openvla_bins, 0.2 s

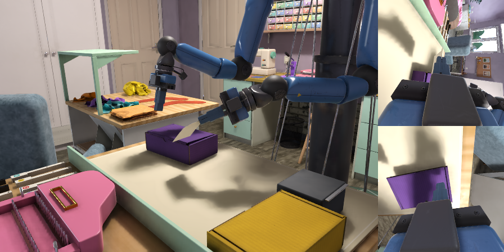R -112 -68 1122, -15 98 11, -72 -19 67, 0. L 40 -18 877, -91 40 4, -40 -91 11, 0. Base. Camera 423, -3 -96 -29

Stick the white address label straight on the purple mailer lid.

127 130 132 132 129 124 1 114 119 162 127 128 127 0 128 128 128
